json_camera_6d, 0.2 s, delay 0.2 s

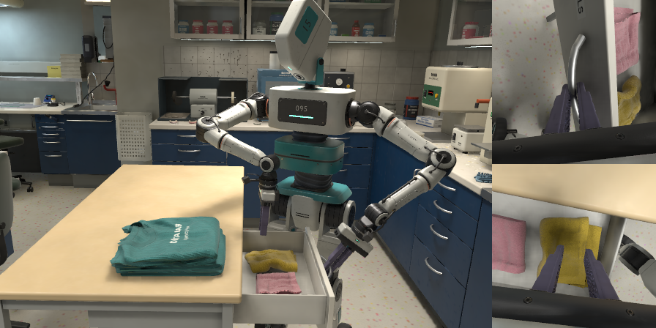R 64 248 1534, -9 97 24, -4 -25 97, 36. L 285 370 1423, -60 77 20, -80 -58 -16, 12. Base. Camera 1442, 2 -96 -26
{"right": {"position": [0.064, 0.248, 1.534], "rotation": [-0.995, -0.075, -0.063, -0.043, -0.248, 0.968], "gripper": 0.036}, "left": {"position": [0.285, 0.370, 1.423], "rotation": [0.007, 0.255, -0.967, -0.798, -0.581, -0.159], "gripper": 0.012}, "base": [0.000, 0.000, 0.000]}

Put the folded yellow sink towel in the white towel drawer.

{"right": {"position": [0.045, 0.275, 1.559], "rotation": [-0.986, -0.127, -0.109, -0.080, -0.213, 0.974], "gripper": 0.032}, "left": {"position": [0.288, 0.372, 1.423], "rotation": [0.008, 0.255, -0.967, -0.802, -0.576, -0.158], "gripper": 0.000}, "base": [0.000, 0.000, 0.000]}
